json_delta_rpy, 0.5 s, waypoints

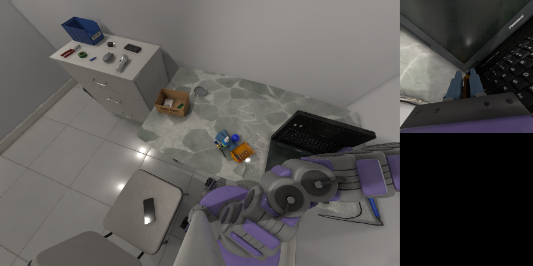R 600 -341 59, 22 4 -97, 39 91 13, 19. Base. Camera 24 174 795, 38 24 -89, 54 -84 0

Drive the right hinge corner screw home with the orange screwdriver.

{"arm": {"position": {"x": 0.7, "y": -7.0, "z": -2.7}, "rotation": {"roll": -8.8, "pitch": 2.7, "yaw": 42.1}, "grip": 0.00}, "base": {"forward": 0.2, "left": 0.1, "turn_left": 0.0}}
